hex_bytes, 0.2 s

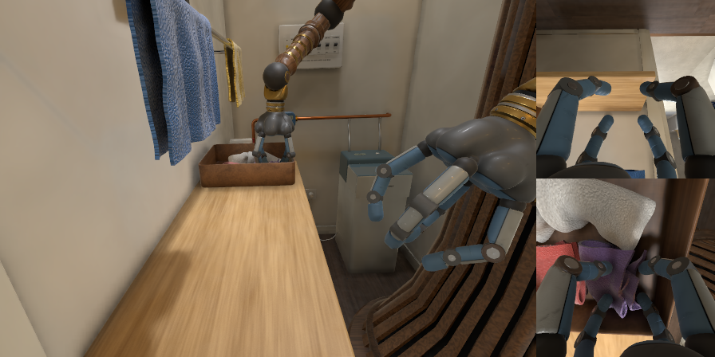R 9 291 881, -5 100 0, 70 4 -72, 66, tips 0 -43 179, 42 0 179, 0 42 179, -47 0 179. L 186 217 325, -58 81 1, 56 41 -72, 70, tips 0 45 179, 45 0 179, 0 -45 179, -45 0 179. Base. Camera 1202, -1 36 93, 100 3 0

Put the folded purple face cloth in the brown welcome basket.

8088087CA7F381E7FFA488007F28008118007F980081E8007E8800802800800800800800800A40800800800800800800800800800800800800800800800
